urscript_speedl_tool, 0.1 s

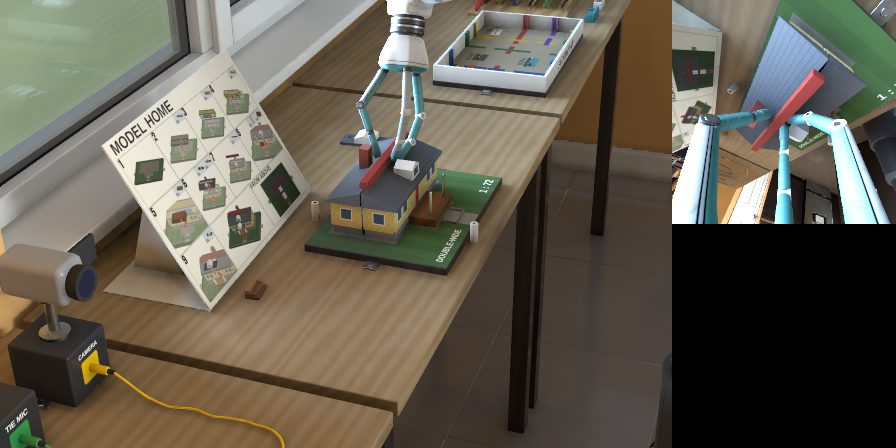R 65 839 1759, -14 89 -42, 94 -1 -34, 19, tips 0 -29 199, 9 6 199, -7 5 200. Base. Camera 1750, -2 48 87, 100 4 0

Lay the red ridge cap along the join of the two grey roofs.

speedl(in_tool([-0.045, 0.001, -0.089, 0.00, 0.00, 0.00]), a=5)
rq_move(201)
set_thumb([0.000, -0.060, 0.000])
set_index([0.050, 0.030, 0.000])
set_middle([-0.052, 0.029, -0.004])
set_base([0.000, 0.000, 0.00])
